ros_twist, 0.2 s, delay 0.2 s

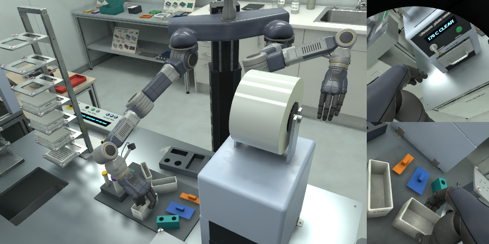R 606 -402 53, 0 0 -100, 52 85 0, 45, tips 15 18 124, 24 77 125, 6 78 125, -10 40 62, -21 40 56. L 462 270 305, 0 0 -100, -87 50 0, 96, tips 15 12 123, 21 -106 124, 4 -106 125, -13 -107 122, -28 -104 102. Base. Camera 1340 -207 898, -82 -2 -57, 3 100 -8

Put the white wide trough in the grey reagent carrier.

right_twist: {linear: {x: 0.001, y: 0.002, z: 0.018}, angular: {x: 0.00, y: 0.00, z: 0.00}}
right_gripper: {position: 0.030}
right_thumb: {thumb_x: 0.000, thumb_y: 0.000, thumb_z: 0.000}
right_index: {index_x: 0.000, index_y: 0.000, index_z: 0.000}
right_middle: {middle_x: 0.000, middle_y: 0.000, middle_z: 0.000}
right_ring: {ring_x: 0.000, ring_y: 0.005, ring_z: -0.007}
right_little: {little_x: -0.002, little_y: 0.005, little_z: -0.007}
left_twist: {linear: {x: 0.000, y: 0.000, z: 0.000}, angular: {x: 0.00, y: 0.00, z: 0.00}}
left_gripper: {position: 0.096}
left_thumb: {thumb_x: 0.000, thumb_y: 0.000, thumb_z: 0.000}
left_index: {index_x: 0.000, index_y: 0.000, index_z: 0.000}
left_middle: {middle_x: 0.000, middle_y: 0.000, middle_z: 0.000}
left_ring: {ring_x: 0.000, ring_y: 0.000, ring_z: 0.000}
left_little: {little_x: 0.000, little_y: 0.000, little_z: 0.000}
cmd_vel: {linear: {x: 0.000, y: 0.000}, angular: {z: 0.00}}
